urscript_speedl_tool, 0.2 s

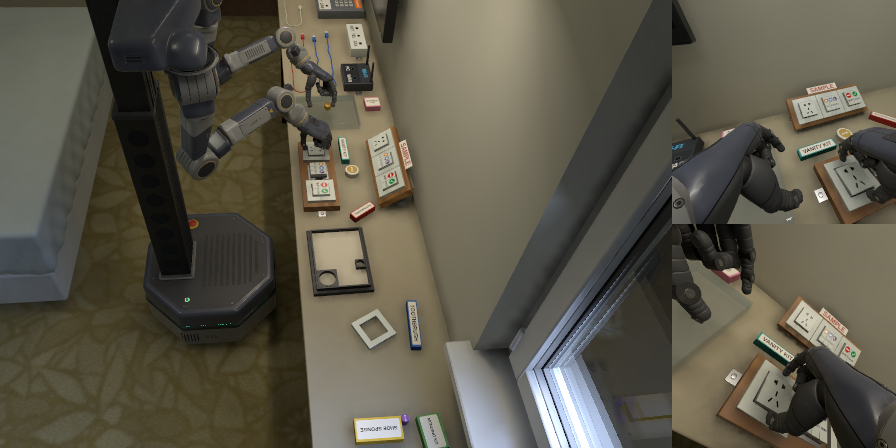R 7 1269 1379, -1 100 1, 99 0 11, 37, tips 15 11 125, 15 83 126, 6 43 73, -10 40 65, -22 39 59. L 20 1202 1517, 6 85 -53, -99 0 -11, 40, tips 15 -9 125, 15 -84 125, 6 -44 74, -10 -40 66, -21 -39 60. Base. Camera 1327, 4 77 64, 100 -6 0

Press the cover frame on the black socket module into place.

speedl(in_tool([0.000, 0.000, 0.000, 0.00, 0.00, 0.00]), a=5) # right
rq_move(151) # right
set_thumb([0.001, -0.011, 0.000]) # right
set_index([0.000, 0.002, 0.001]) # right
set_middle([0.000, 0.000, 0.000]) # right
set_ring([0.000, 0.000, 0.000]) # right
set_little([0.000, 0.000, 0.000]) # right
speedl(in_tool([0.000, 0.000, 0.000, 0.00, 0.00, 0.00]), a=5) # left
rq_move(149) # left
set_thumb([0.000, 0.000, 0.000]) # left
set_index([0.000, 0.000, 0.000]) # left
set_middle([0.000, 0.000, 0.000]) # left
set_ring([0.000, 0.000, 0.000]) # left
set_little([0.000, 0.000, 0.000]) # left
set_base([0.000, 0.000, 0.00])
